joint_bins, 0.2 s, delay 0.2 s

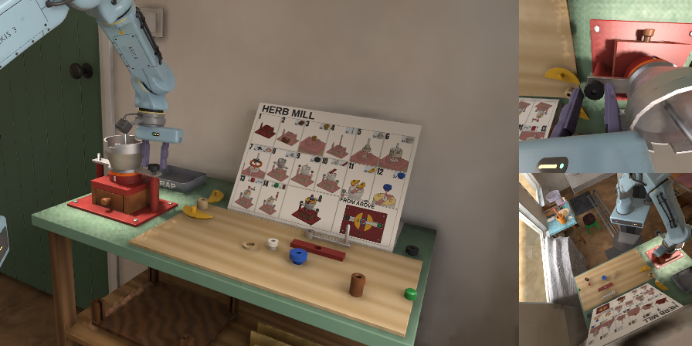R joints -31 46 22 90 -39 67 -19, 450 374 130, -8 -14 -99, -88 47 0, 33. Torso joints 480. Base. Camera 409 -626 429, 29 91 -30, 96 -28 7

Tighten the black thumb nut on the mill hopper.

143 128 145 137 116 118 70 118 128 128 128 128
